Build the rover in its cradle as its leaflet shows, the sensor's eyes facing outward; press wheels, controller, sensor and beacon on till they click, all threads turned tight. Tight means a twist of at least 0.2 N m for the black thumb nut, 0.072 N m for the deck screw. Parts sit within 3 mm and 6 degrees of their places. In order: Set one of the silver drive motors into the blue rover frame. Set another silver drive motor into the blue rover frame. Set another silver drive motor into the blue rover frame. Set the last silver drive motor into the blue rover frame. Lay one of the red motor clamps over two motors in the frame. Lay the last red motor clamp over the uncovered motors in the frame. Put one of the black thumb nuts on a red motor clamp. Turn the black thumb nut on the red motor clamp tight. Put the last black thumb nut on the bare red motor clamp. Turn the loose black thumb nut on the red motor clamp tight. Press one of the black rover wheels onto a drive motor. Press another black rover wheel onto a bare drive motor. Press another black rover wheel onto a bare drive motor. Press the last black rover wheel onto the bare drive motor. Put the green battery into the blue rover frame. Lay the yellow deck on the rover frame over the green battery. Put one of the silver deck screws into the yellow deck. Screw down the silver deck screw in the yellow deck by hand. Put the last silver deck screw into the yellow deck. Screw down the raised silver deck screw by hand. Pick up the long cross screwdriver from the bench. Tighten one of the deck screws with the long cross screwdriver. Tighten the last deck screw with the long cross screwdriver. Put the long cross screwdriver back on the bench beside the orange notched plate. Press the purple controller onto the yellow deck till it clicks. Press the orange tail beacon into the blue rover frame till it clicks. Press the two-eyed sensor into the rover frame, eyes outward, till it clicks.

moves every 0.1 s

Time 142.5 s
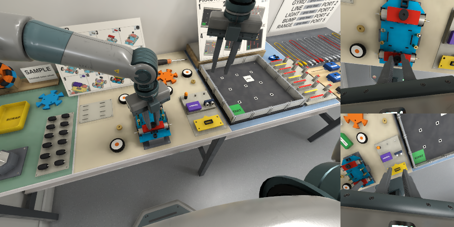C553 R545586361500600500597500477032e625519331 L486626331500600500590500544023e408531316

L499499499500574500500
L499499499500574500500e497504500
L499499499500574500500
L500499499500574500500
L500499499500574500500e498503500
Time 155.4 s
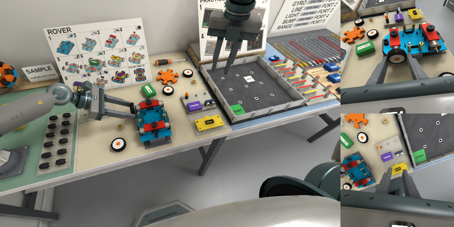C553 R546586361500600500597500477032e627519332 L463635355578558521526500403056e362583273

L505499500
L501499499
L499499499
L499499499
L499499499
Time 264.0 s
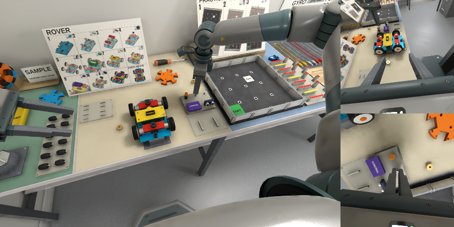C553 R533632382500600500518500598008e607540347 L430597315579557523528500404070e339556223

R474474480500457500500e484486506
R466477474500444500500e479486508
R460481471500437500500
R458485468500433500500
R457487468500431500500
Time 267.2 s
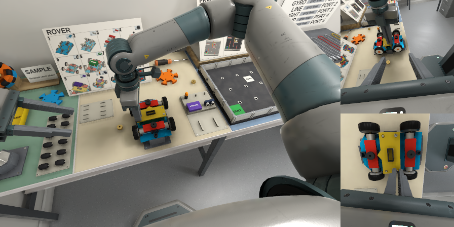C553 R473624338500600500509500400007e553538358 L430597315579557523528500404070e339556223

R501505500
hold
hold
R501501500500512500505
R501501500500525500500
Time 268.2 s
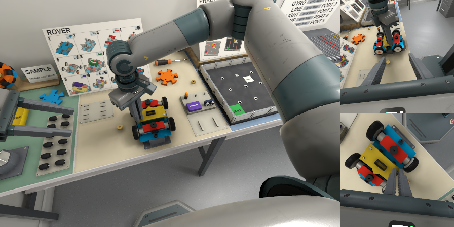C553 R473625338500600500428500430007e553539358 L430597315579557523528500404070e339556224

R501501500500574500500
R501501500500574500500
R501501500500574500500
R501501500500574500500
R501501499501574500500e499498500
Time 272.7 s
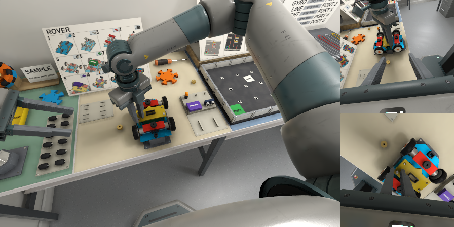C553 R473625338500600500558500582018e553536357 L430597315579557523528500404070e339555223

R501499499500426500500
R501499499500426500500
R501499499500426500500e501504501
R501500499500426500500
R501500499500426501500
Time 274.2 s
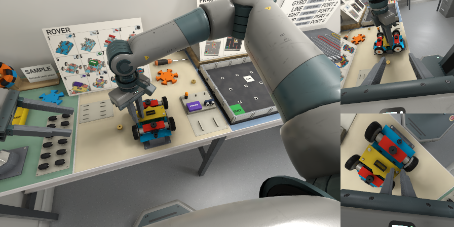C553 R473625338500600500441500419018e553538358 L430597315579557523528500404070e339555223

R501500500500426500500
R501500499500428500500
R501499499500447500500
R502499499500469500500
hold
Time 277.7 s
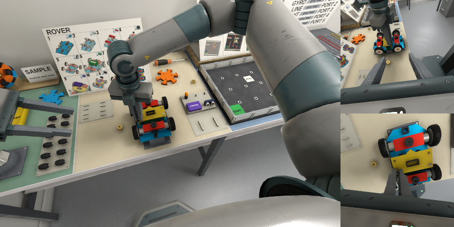C553 R473625338500600500598500479008e553535357 L430597315579557523528500404070e339555223

R501499499500575500500
R501499499500574500500
R501499499500558500500e499498500
R501499499500535500500
hold
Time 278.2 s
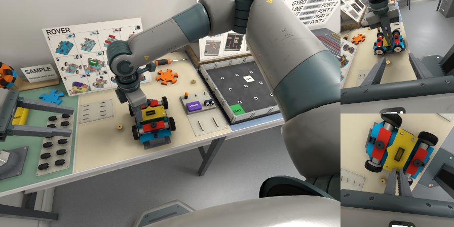C553 R473625338500600501552500415008e552534357 L430597315579557523528500404070e339555223

hold
hold
hold
R501499499499500500511
hold
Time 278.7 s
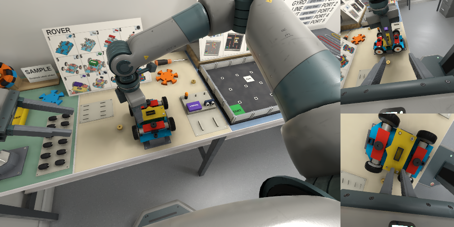C553 R473625338500600500550500414019e552534357 L430597315579557523528500404070e339555223

hold
hold
R501499500501496500500
R501499500501485501500
R501499500500471501500
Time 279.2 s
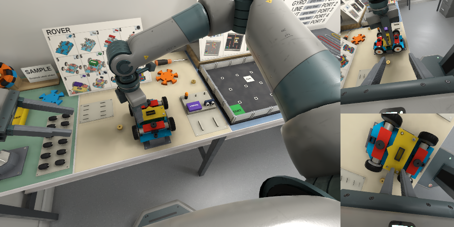C553 R473625338500600500558500418019e552534357 L430597315579557523528500404070e339555223

R501499499500453500500
R501500499500440500500e498502500
R501500499500431500500
R501500499500427500500
R501499499500426501500
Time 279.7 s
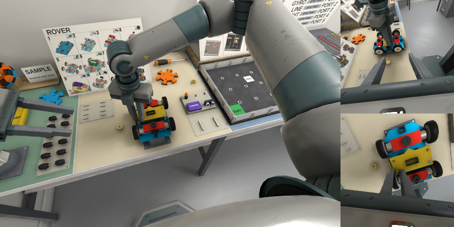C553 R473626338500600500600500491019e552535357 L430597315579557523528500404070e339555223

R501499500500426501500
R501499500500426501500e500502500
R502500499500426500500
R501500499501426500500
R501499499501426500500
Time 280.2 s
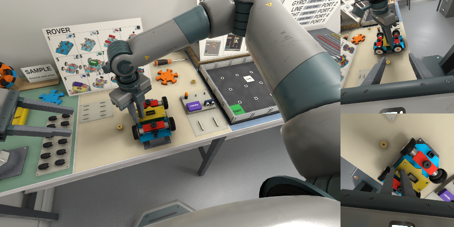C553 R473626338500600500558500581019e553536358 L430597315579557523528500404070e339555223

R501499499500426500500
R502499500500426500500e499502500
R501499500500426500500
R501499500500426501500
R501499499500426500500
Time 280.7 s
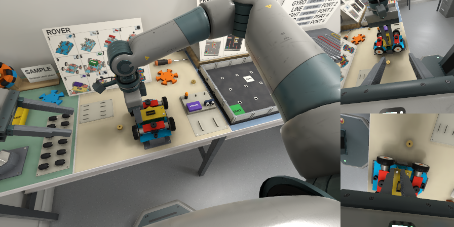C553 R473626338500600500459500591019e553537358 L430597315579557523528500404070e339555223

R501499499500426500500e499502500
R501499499500426500500
R501499499500426500500
R501499499500426500500e499500500
R501499500500426501500
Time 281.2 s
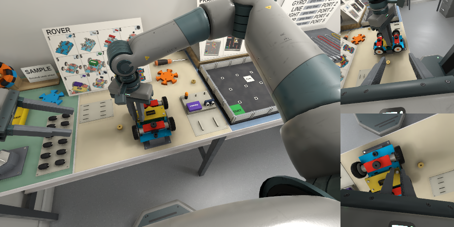C553 R473625338500600500401500511019e553538358 L430597315579557523528500404070e339555223

R501499500500426501500
R501499499501426500500
R501499499501426500500e498502500
R501499499501426500500
R501500499500426500500
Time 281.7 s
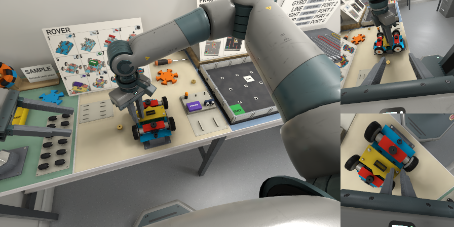C553 R473625338500600500440500420019e553538358 L430597315579557523528500404070e339555223

R501500499500426500500e498502500
R502500500500428500500
R502499500501447500500
R501499500501469500500
R501499499
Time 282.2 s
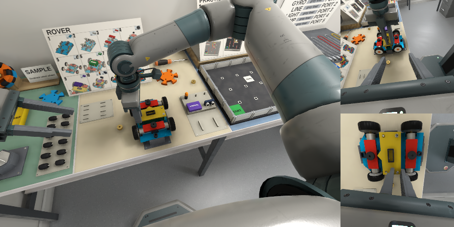C553 R473626338500600500513500401019e553539358 L430597315579557523528500404070e339556223

R501499499500496500500
hold
hold
hold
R501499499500512500488
R501499499500526500500
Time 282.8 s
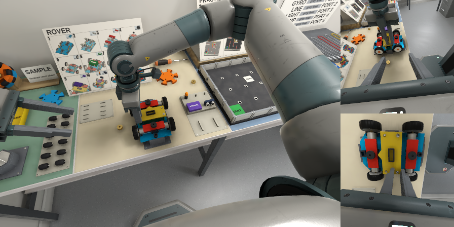C553 R473626338500600500512500401013e553539358 L430597315579557523528500404070e339556223

R501499500500545500500e500498500
R501499500500559500500
R501500500500568500500
R501500500500572500500
R502500500500574500500e500499500
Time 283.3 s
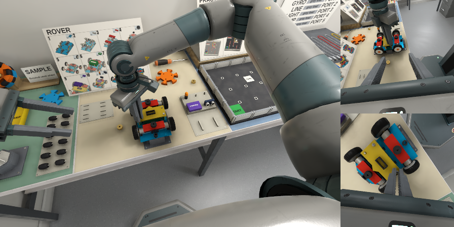C553 R473625338500600500439500421008e553538358 L430597315579557523528500404070e339555223

R502500500500574500500
R502500500500574500500
R502500500500574500500
R502499500500574500500e500499500
R502499500500574500500
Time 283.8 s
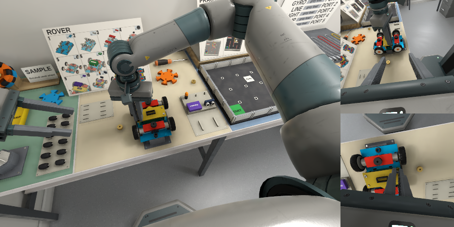C553 R473625338500600500401500513008e553538358 L430597315579557523528500404070e339555224

R502499500500574499500
R502499500500574499500e499498500
R502499499500574499500
R502499499500574500500
R502499499500574500500e500498500
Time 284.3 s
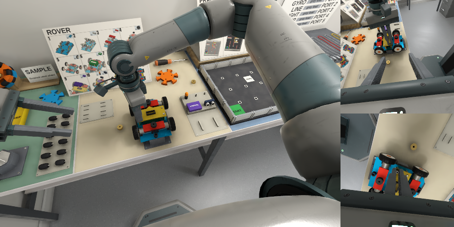C553 R473626338500600499461501592008e553538358 L430597315579557523528500404070e339556223

R502499499500574500500
R502499499500574499500e497494499
R502499499500574499500
R502499499500574499500
R502499499500574500500
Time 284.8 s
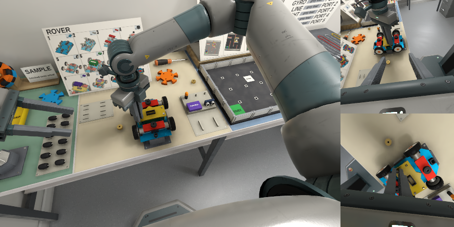C553 R473625338500600499559501580008e553535358 L430597315579557523528500404070e339555223

R502499499500574500500
R502499499500574500500e499498500
R502499499500574500500
R501499499500574499500
R501499499499574499500e495495499
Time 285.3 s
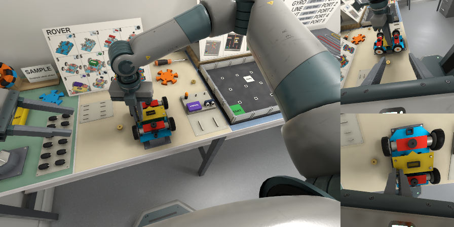C553 R473626338499600500599501489008e553535357 L430597315579557523528500404070e339555223

R501499499499574500500
R501499499500574500500
R501499499500558500500
R501499499500535500500
hold
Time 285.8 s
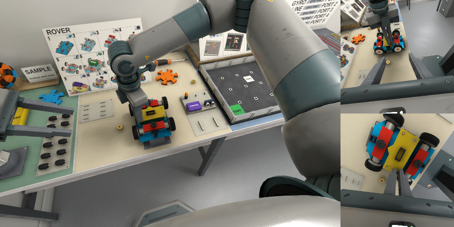C553 R473626338499600500554500416008e552534357 L430597315579557523528500404070e339556223

hold
hold
hold
R501499499500500500510
hold
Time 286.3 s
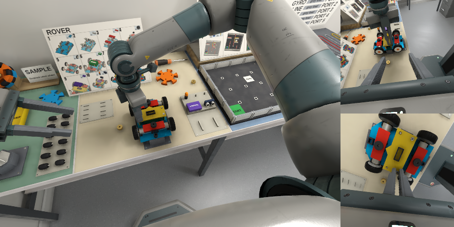C553 R473626338499600500551500414018e552534357 L430597315579557523528500404070e339556223

hold
hold
R501499500500496500500
R501499500500486500500
R501499499500471500500
R501500499500453500500
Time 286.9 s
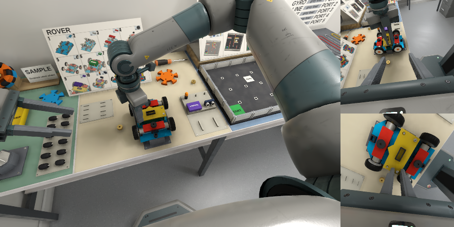C553 R473626338500600500562500421018e552534357 L430597315579557523528500404070e339556223

R501500499500439500500e499502500
R502500500500431500500
R502499500501428500500
R502499500501426501500
R501499499500426501500
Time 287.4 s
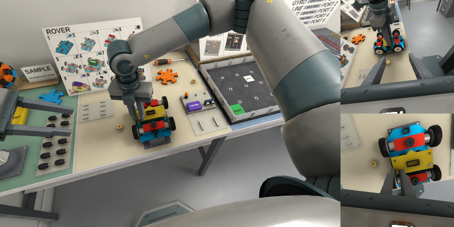C553 R473625338500600500600500502018e553535357 L430596315579557523528500404070e339555223

R501500499500426500500e501503501
R501499499500426500500
R501499499500426500500
R501500499500426500500
R501500499500426501500e499503500
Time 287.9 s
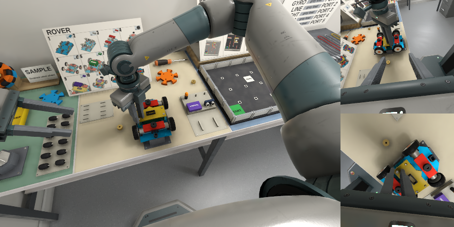C553 R473626338500600500549500587018e553536358 L430597315579557523528500404070e339556223

R501499500500426501500
R501499500500426501500
R501499499500426500500
R501499499500426500500e498502500
R501499499500426500500
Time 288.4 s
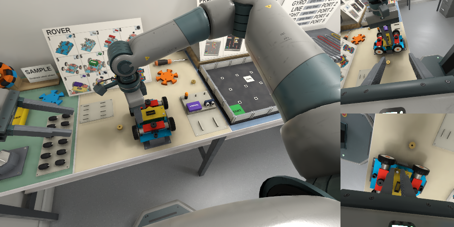C553 R473626338500600500450500586018e553537358 L430597315579557523528500404070e339556223

R501499500500426501500
R502499499500426501500
R502499499500426501500e500502500
R501499499501426500500
R501499500501426500500
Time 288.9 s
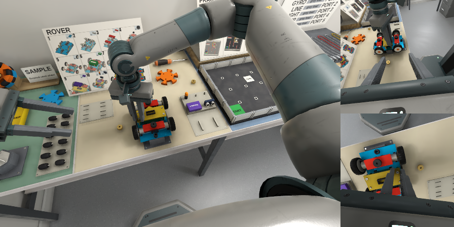C553 R473626338500600499400500500018e553538358 L430597315579557523528500404070e339555223

R501499500501426500500
R501499500500426500500e499502500
R501499499500426500500
R501499499500426500500
R501499499500426501500e499503500
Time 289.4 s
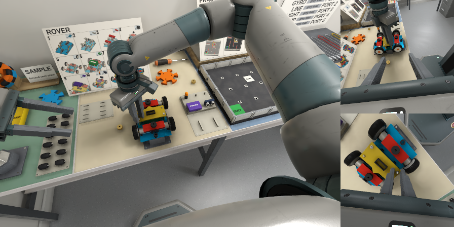C553 R473625338500600500449500414018e553538358 L430597315579557523528500404070e339555223

R501500499500428501500
R501500500500447500500
R501500499500469500500
hold
hold
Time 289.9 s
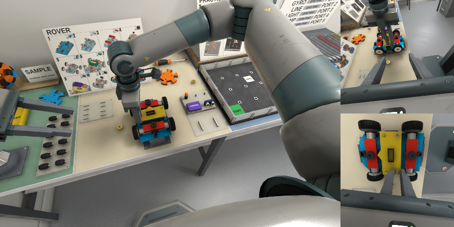C553 R473626338500600499514499401018e553539358 L430597315579557523528500404070e339556223

hold
hold
R502499500500512500489
R501499500500526500500
R501499500500545500500e500498500
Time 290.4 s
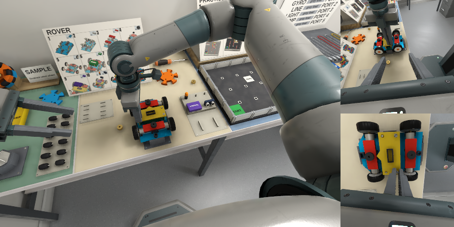C553 R473626338500600499505499400008e553539358 L430597315579557523528500404070e339556223

R501499500500559500500
R501499500500569500500
R501499500501573500497
R501499500501574500500e500498500
R501499500500574500500
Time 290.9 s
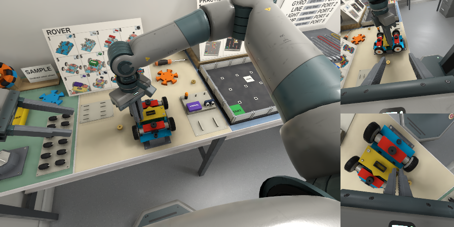C553 R473626338500600500424500435008e553539358 L430597315579557523528500404070e339556223

R502499500500574501500
R502499500500574501500e501498500
R502499501500574500500
R502499501500574500500
R502499500500574500500
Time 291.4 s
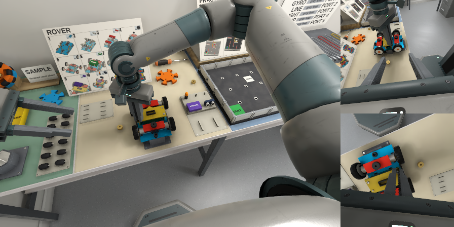C553 R473626338499600500406499533008e554538358 L430597315579557523528500404070e339556223

R502499500501574500500e499499500
R502499500500574500500
R502499500500574500500e496495499
R503499500500574500500
R503499500500574500500
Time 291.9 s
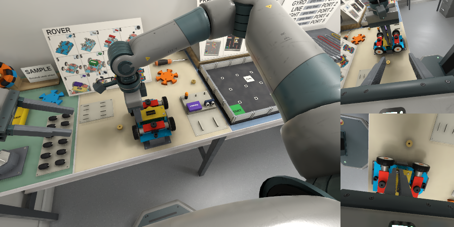C553 R473626338499600500481500598008e553537358 L430597315579557523528500404070e339555223

R503498500500574499500
R503498499500575499500
R503498499500575499500
R502498499500574500500e496497499
R502498499500574500500
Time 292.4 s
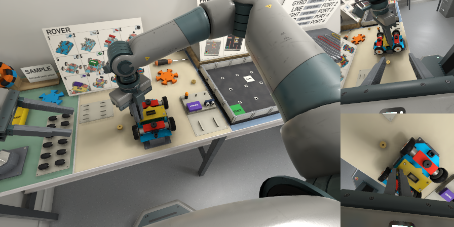C553 R473626338500600500575500566008e553537358 L430597315579557523528500404070e339555223

R502498499500574499500
R502498499500574499500
R502498499500574499500
R502498499500574500500e499497500
R502498499500574500500
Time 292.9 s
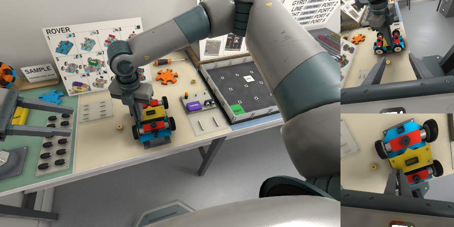C553 R473626338500600500595500469008e553536357 L430597315579557523528500404070e339555223

R502498499500574500500
R502498499500558500500
R501498499500535499500
hold
hold
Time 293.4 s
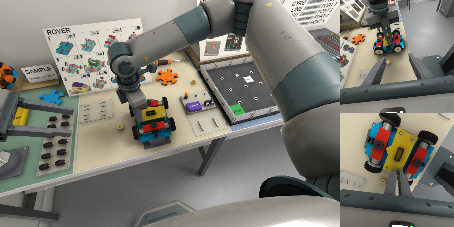C553 R473626338500600500551500414008e553536357 L430597315579557523528500404070e339556223

R501498499500501500500
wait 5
R501497499
hold
hold
R501497499500500500510
hold
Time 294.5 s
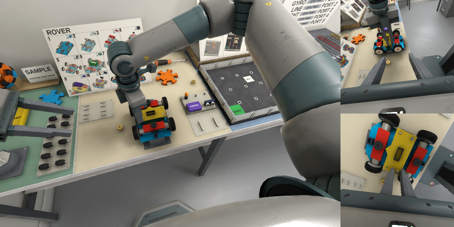C553 R473626338500600500550500414018e552536357 L430597315579557523528500404070e339556223

hold
hold
R502500499500497500500
R502500499500486500500
R502499499500471501500e501501500
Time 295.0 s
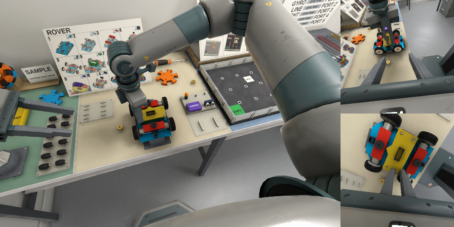C553 R473626338500600500557500418018e552536357 L430597315579557523528500404070e339556223

R501499499500453501500
R501499500500439501500
R501499499500431500500e499501500
R501499500501427500500
R501499499501426500500
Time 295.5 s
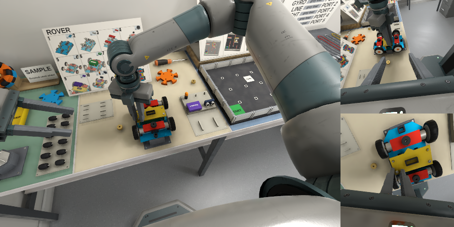C553 R473625338500600500600500491018e553536357 L430597315579557523528500404070e339555223

R501499499501426500500
R501499499500426500500e499502500
R502499500500426500500
R501499500500426500500
R501499500500426500500
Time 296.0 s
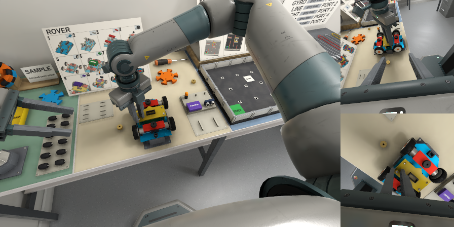C553 R473625338500600500558500581018e553536358 L430597315579557523528500404070e339555223

R501499499500426500500e499501500
R501499499500426500500
R501499499500426500500
R501499499500426500500
R502499500500426500500
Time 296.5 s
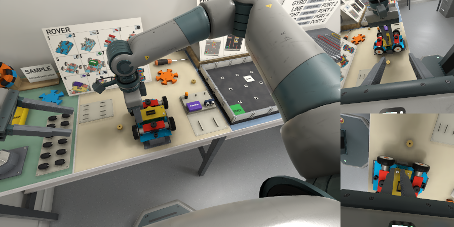C553 R473625338500600500459500591018e553537358 L430597315579557523528500404070e339555223

R501499500500426500500e499501500
R501499500500426500500
R501499499500426500500
R501499499500426500500
R501499499500426500500e499501500
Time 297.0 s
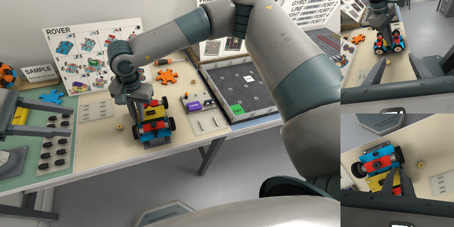C553 R473625338500600500401500511018e553538358 L430597315579557523528500404070e339555223

R501499500500426500500
R501499500500426500500
R501499499500426500500
R501499499500426500500e499500500
R502500499500426500500
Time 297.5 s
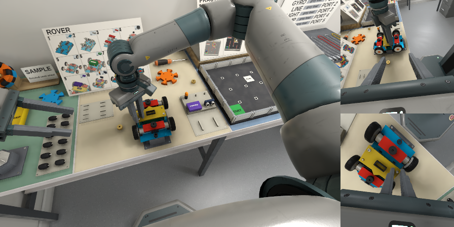C553 R473625338500600500440500420018e554539358 L430597315579557523528500404070e339555223

R502500499501426500500
R501499499501428500500
R501499500501446500500
R501499500500469500500
hold
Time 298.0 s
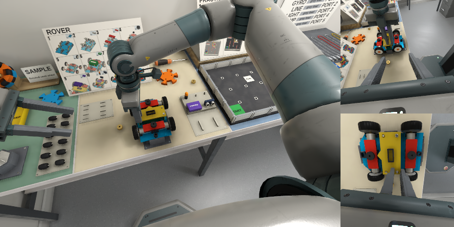C553 R473625338500600500513500401018e554539358 L430597315579557523528500404070e339555223

hold
hold
hold
R501499499500512500489
R501499499500526500500
